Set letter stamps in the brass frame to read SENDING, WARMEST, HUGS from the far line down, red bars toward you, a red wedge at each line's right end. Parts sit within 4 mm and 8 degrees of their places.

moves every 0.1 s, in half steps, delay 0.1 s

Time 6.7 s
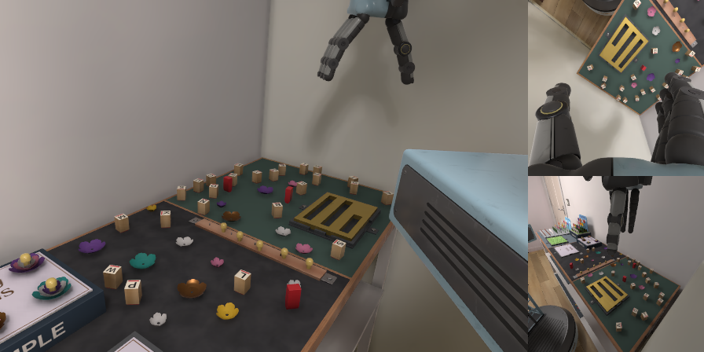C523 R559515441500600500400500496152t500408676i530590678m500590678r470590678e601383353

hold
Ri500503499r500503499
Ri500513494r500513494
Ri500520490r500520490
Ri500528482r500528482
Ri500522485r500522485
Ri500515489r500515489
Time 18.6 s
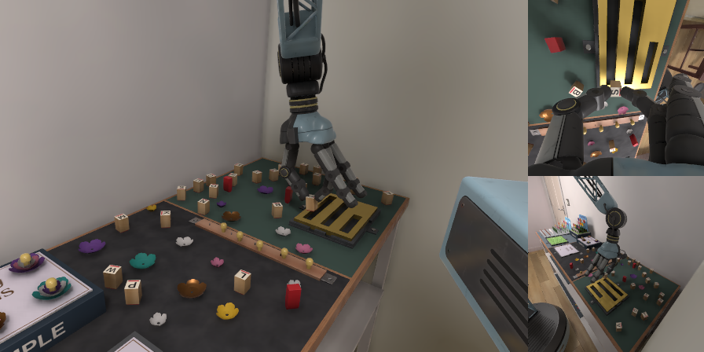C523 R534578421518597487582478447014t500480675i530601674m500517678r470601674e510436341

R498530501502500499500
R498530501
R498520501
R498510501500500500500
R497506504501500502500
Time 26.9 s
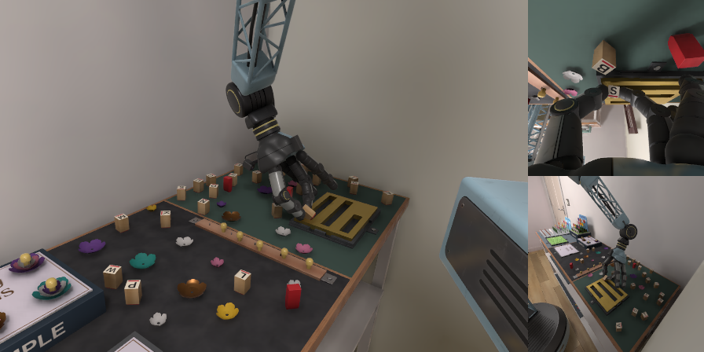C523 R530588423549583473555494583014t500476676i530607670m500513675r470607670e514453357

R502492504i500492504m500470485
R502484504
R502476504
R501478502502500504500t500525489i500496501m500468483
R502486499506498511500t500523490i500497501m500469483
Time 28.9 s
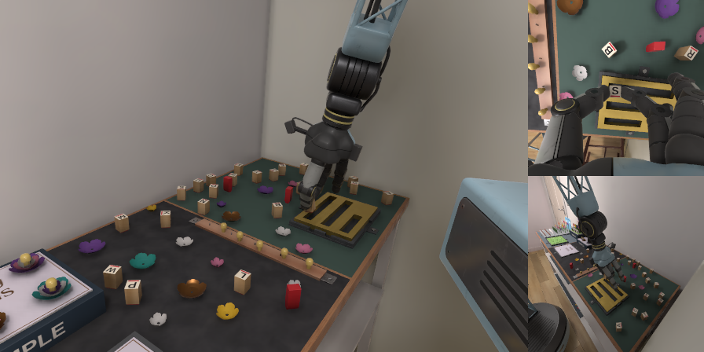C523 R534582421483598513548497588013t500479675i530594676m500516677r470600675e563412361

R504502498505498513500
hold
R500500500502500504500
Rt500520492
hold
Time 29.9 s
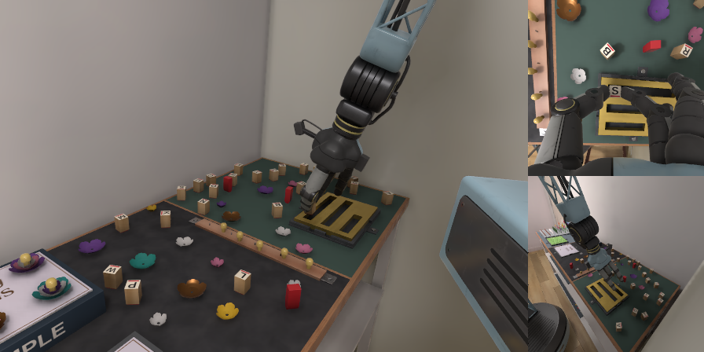C523 R535583421478595523554493584013t500479675i530594676m500515677r470600675e578412366

R500510500
R500506500
R498504501501500502500
R498506501502500504500
R502506499505500506500
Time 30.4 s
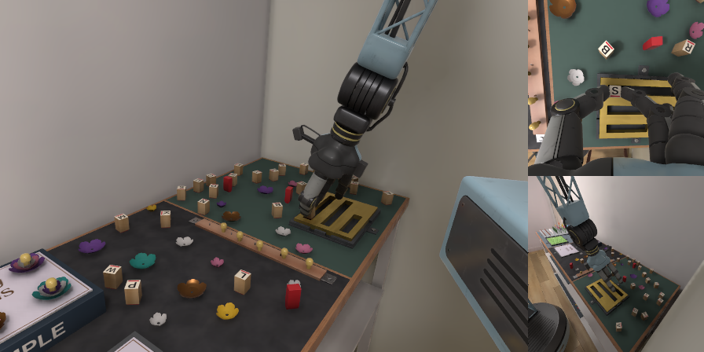C523 R535586420478595524555492583013t500479675i530594676m500515677r470600675e579414368

R503504496506500508500
R504502498506500511500
R504504498506500512500e591528527
R504506498506500512500
R501506497506500511500
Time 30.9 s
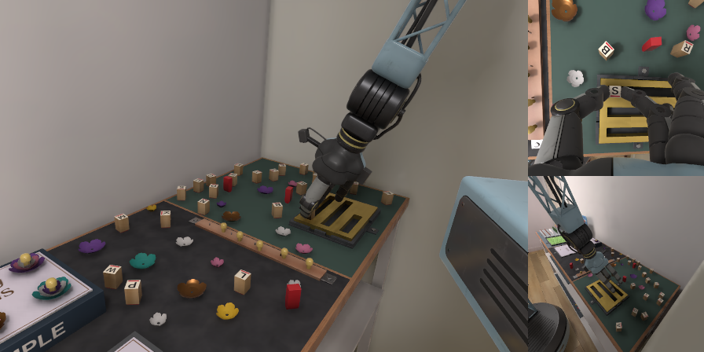C523 R535587420472591529556491583013t500479675i530594676m500515677r470600675e597419374

R500504496505500509500e564530519
R500502496e544522511
R498502496
R498502496
hold
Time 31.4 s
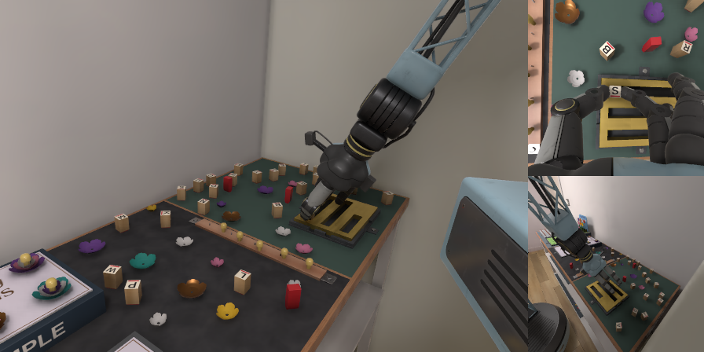C523 R535588419467589532556491582013t500479675i530594676m500515677r470600675e610425378

hold
hold
Rt500512496m500481491
Rt500502499m500496499
Rt500499500m500500501
Rm500500499
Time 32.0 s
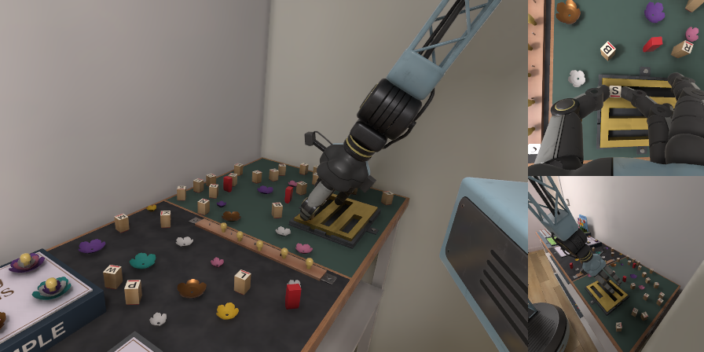C523 R535588419466589532556492582015t500479675i530594676m500516677r470600675e610425378

Rt500499500m500500499
Rt500498500
Rt500495500m500503500
Rt500493500i500513493m500506500r500511493
Rt500492501i500520489m500508501r500514491
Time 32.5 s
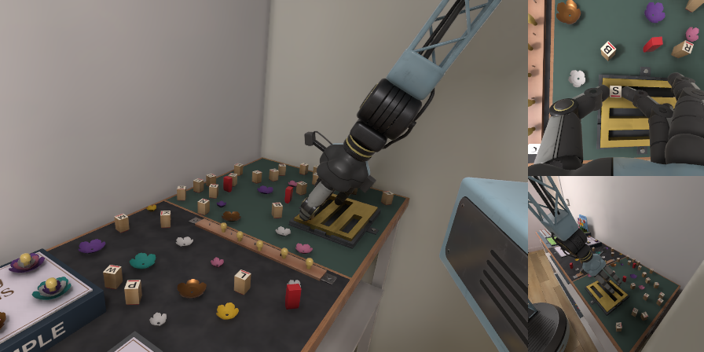C523 R535588419466589532556492582019t500477675i530594676m500519677r470600675e610425378

Rt500496501i500518490m500505501r500515490
R500494500t500500501i500515490r500515489
R500478500i500512491r500512490
R501464506499504498500i500510492r500509493
R504458521498516496500t500501500r500505496
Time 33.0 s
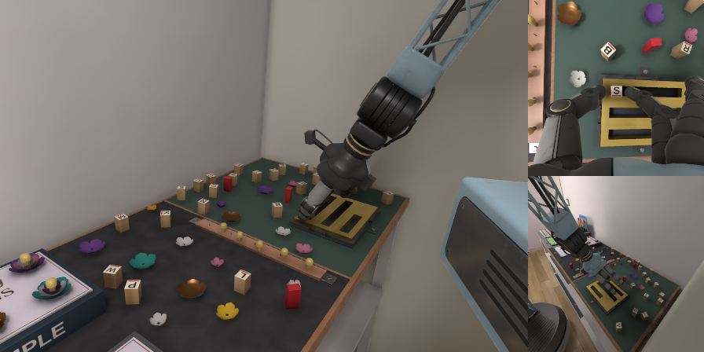C523 R535586419466589532556492582031t500471676i530618663m500526678r470619661e610423377

R504460534495524496500i500503497e427446459
R504472534495524494500e423458465
R505484527495520496500i500501499e431474475
R505494522496516497500e436484481
R504496521498514496500e434488482
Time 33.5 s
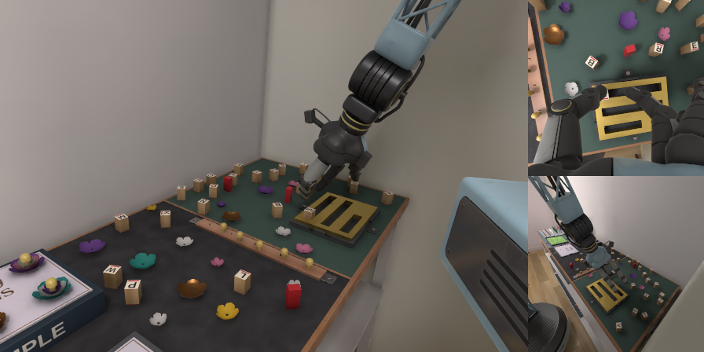C523 R537578426475591534570493571031t500472676i530624657m500526678r470625657e594412368

R504498521497516495500e429490480
R504498521495516496500
R502498521496516497500
R502496521498516496500
R504498521497516495500
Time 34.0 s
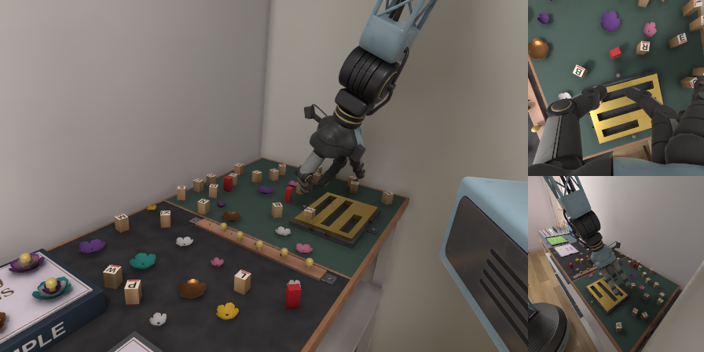C523 R538577432482592534579493561031t500472676i530624657m500526678r470625657e577410364

R503496523497516495500
R504498525495516496500e402514467
R505496527496518497500e411520472
R508498528496520497500e415524474
R504498529494522497500e422528480
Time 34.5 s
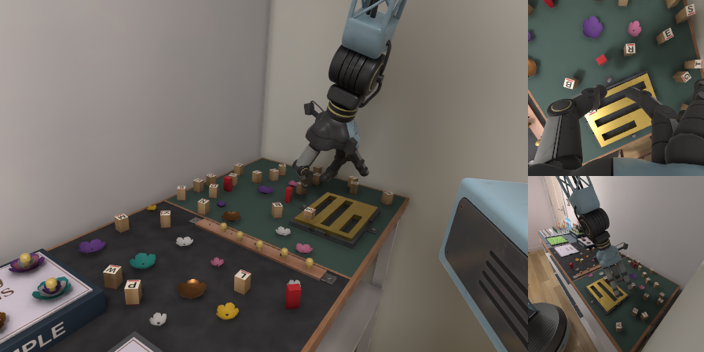C523 R539576438489594532587493549031t500472676i530624657m500526678r470625657e553412356

R504500529494522497500e431532484
R508500529495520496500
R506498529496520497500
R505498531495522498500
R510500549490534498500
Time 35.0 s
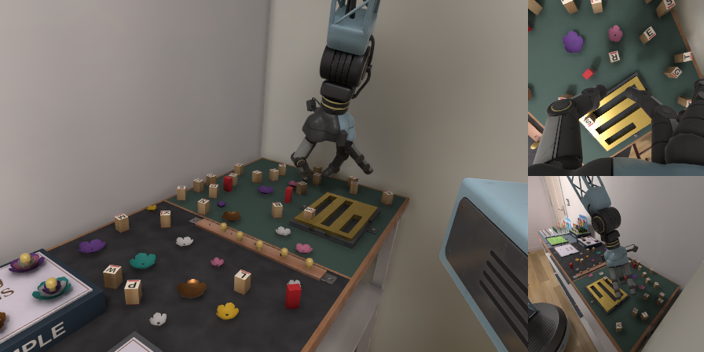C523 R541576446497596529595494531031t500472676i530624657m500526678r470625657e535421352

R514498571487548497500
R514498583485556497500
R516498588482560500500
R520500591483562502500
R520508586485558506500
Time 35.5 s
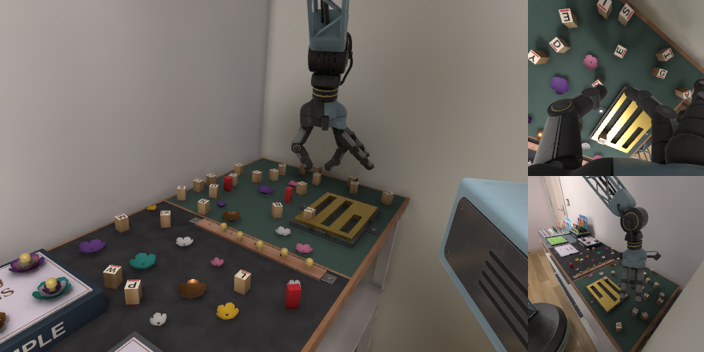C523 R544575464508599515599494488031t500472676i530624657m500526678r470625657e521443358

R515516573488550506500
R510524546494532505500
R506528520497514504500
R499520503
hold
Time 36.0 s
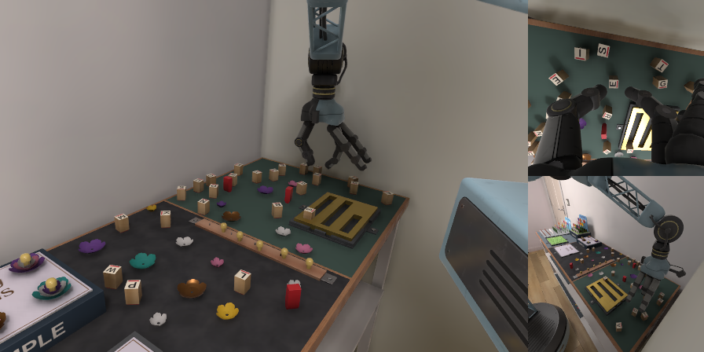C523 R548580479508600502588494453031t500472676i530624657m500526678r470625657e528463374

hold
hold
R500520500t500501500m500499500e494516501
R498536501
R498540501
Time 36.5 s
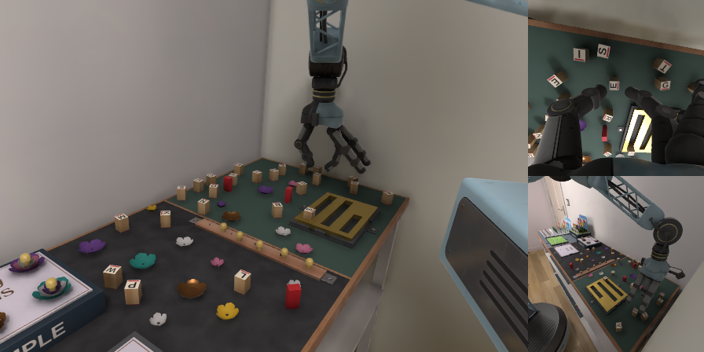C523 R548582479507600502588495453030t500472676i530624657m500526678r470625657e528464374

R500526500
R501514497
R500506500
hold
hold
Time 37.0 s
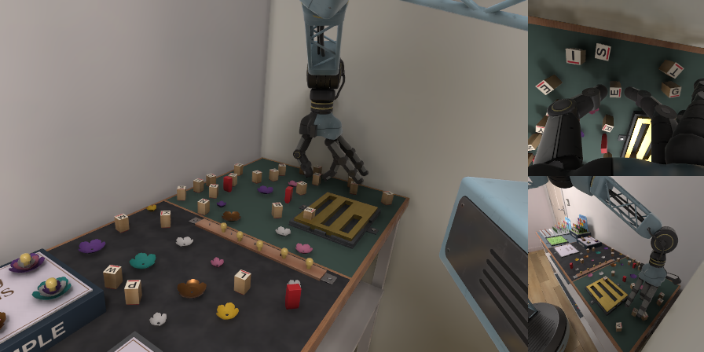C523 R547589480507600502588495453029t500473676i530624657m500525678r470625657e527468375

Rt500502500m500498500
Rt500506500m500495500
Rm500495500
Rt500505500m500495500
Rt500505500m500495500
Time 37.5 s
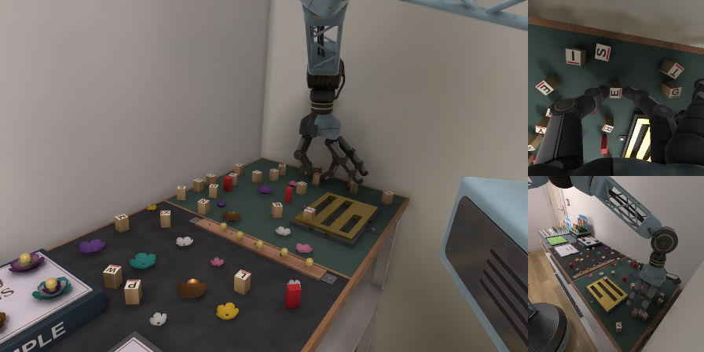C523 R547589480507600502588495453020t500477676i530624657m500521678r470625657e527468375

Rt500508497i500498502m500489496r500499501
Rt500516493i500495505m500475489r500496504
Rt500521490i500493506m500467483r500492507
Rt500518492i500492506m500471486r500491507
Ri500492506m500472487r500492506
Ri500492506r500492506
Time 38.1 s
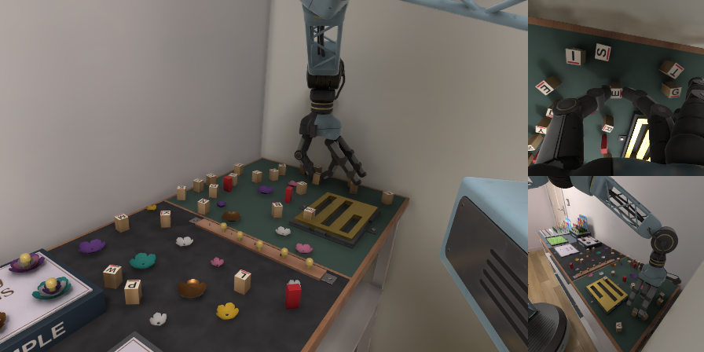C523 R547589480507600502588495453014t500481675i530618663m500518677r470618663e527468375

Ri500492505r500492505
Rt500517493i500492505r500492505
R500496500i500492505m500473488r500493504
R500480500i500492505r500493504
R500464496i500492505r500493504
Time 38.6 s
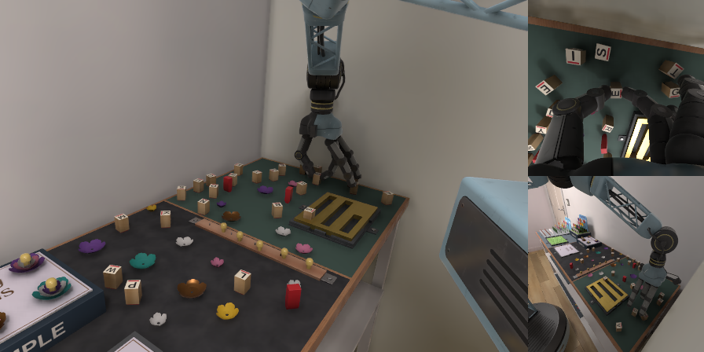C523 R547588480507600502588495453014t500481675i530606670m500518677r470606671e527468375

R497452472499502498500
R490450446497504495500i500496502r500495502
R483456414498504492500e444446432
R480470391495506491500e435450419
R477480377494506489500i500498500r500497501
